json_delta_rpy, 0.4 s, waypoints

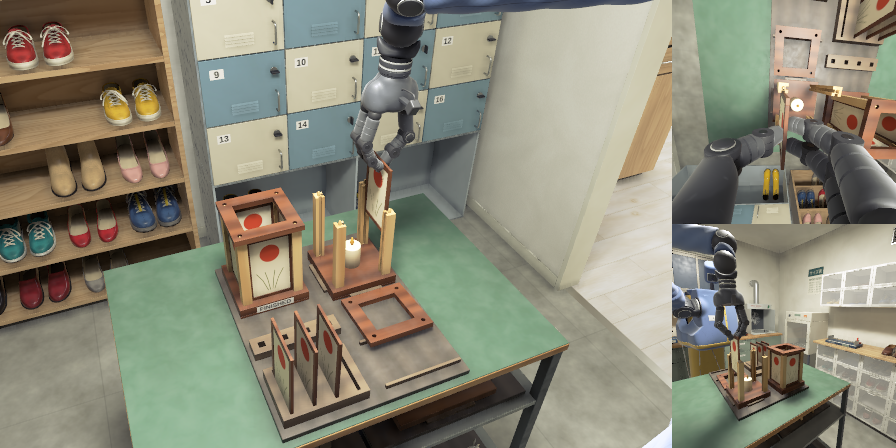R 825 -271 294, 2 7 -100, 18 98 7, 0, tips 0 -11 176, 15 12 177, -15 12 177. Base. Camera 67 369 880, 65 -46 -61, -56 -83 2

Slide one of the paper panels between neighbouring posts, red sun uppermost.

{"arm": {"position": {"x": -0.8, "y": 0.3, "z": -39.3}, "rotation": {"roll": 0.2, "pitch": 0.5, "yaw": 0.0}, "thumb": {"thumb_x": 0.0, "thumb_y": 9.2, "thumb_z": -4.1}, "index": {"index_x": 0.0, "index_y": -7.0, "index_z": -2.7}, "middle": {"middle_x": 0.0, "middle_y": -7.8, "middle_z": -3.4}}}
